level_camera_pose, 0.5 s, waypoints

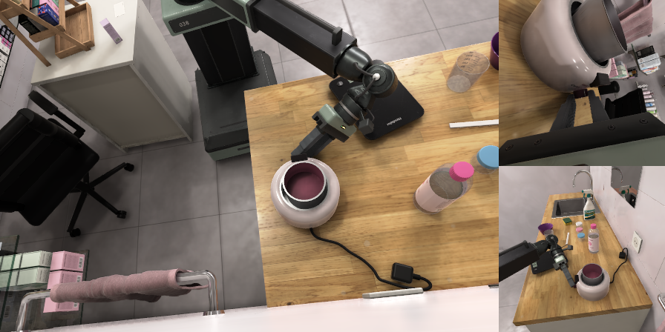R -10 752 343, -75 51 -43, -54 -84 -5, 26. Camera 1696, -18 90 39, 98 19 0
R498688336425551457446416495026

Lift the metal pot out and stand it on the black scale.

R497688337427550453447416494041
